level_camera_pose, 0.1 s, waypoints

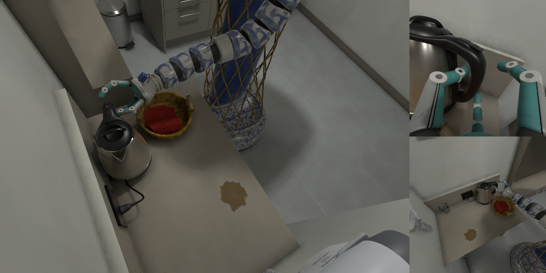R -227 592 389, -74 6 -67, -64 25 73, 70, tips 0 -26 148, 41 26 147, -48 28 148. Camera 736, 10 88 46, 99 -11 0
R443648347426506433436525573070t500500500i500500500m500500500

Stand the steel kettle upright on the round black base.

R450644351436502423425519563064t500499500m516505499
